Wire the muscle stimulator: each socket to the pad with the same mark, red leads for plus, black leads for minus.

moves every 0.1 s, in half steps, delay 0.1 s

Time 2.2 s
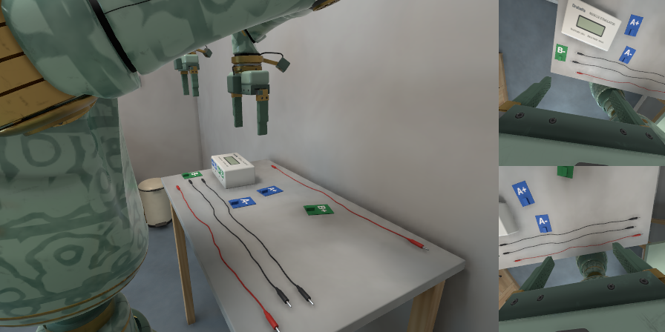C518 R498531407499600499546500411110e519470337 L448514496500600501547500411110e376474492

hold
B501503504
B502512513
R498500502 L498500502 B503525526
B504536538
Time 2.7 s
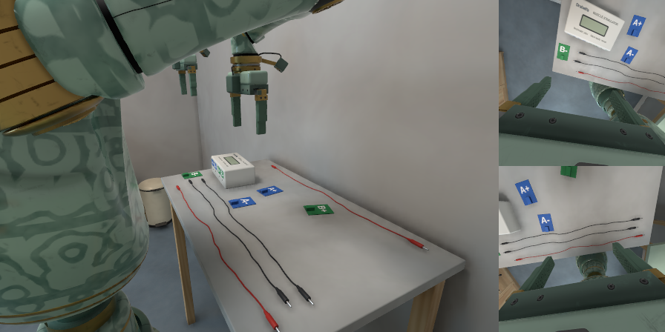C518 R497531411499600500548500412110e519470341 L444513498500600501549501413110e374474494

B505545547
B505550552
B505550552
B505548550
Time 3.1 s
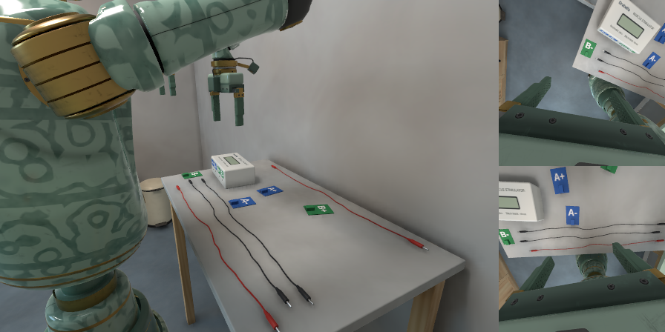C518 R483531437499600499558500419110e514470371 L420514518500600501559500419110e350474504

B505542544
B504533535
B502522524
hold
